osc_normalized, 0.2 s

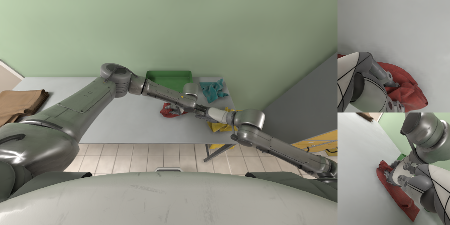R 422 -199 886, 14 20 -97, 60 77 24, 39, tips 30 105 101, 29 155 105, 4 166 110, -19 157 106. L 546 2 830, 33 78 -53, 20 49 85, 6, tips 15 -33 136, 25 -55 136, 6 -55 136, -11 -52 132. Base. Head 0 57. Camera 124 -3 1454, 54 0 -84, 0 -100 0

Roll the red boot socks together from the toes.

[0.000, 0.000, 0.000, 0.000, 0.000, 0.000, 0.25, 0.000, 0.000, 0.000, 0.000, 0.000, 0.000, 0.000, 0.000, 0.000, 0.000, 0.000, 0.000, -0.005, -0.009, 0.001, 0.000, 0.000, 0.000, 1.00, 0.000, 0.000, 0.000, 0.000, 0.000, 0.000, 0.000, 0.000, 0.000, 0.000, 0.000, 0.000, 0.000, 0.000, 0.000, 0.000, 0.000]
